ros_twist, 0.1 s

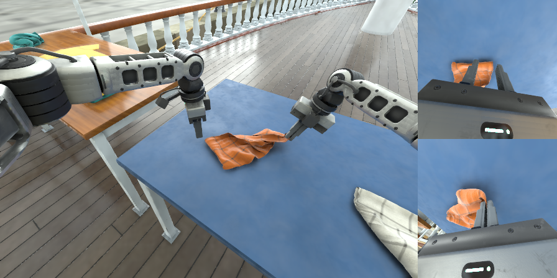R 560 -255 861, 2 35 -94, -48 -82 -32, 3. L 547 54 892, 2 -7 -100, 97 24 0, 39. Base. Head 2 45. Camera 121 3 1276, 71 3 -71, 4 -100 0

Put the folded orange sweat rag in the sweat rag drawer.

right_twist: {linear: {x: 0.000, y: 0.000, z: 0.000}, angular: {x: 0.00, y: 0.00, z: 0.00}}
right_gripper: {position: 0.005}
left_twist: {linear: {x: 0.047, y: -0.104, z: -0.059}, angular: {x: -0.03, y: -0.03, z: 0.09}}
left_gripper: {position: 0.039}
cmd_vel: {linear: {x: 0.000, y: 0.000}, angular: {z: 0.00}}
head: {pan: 0.00, tilt: 0.00}
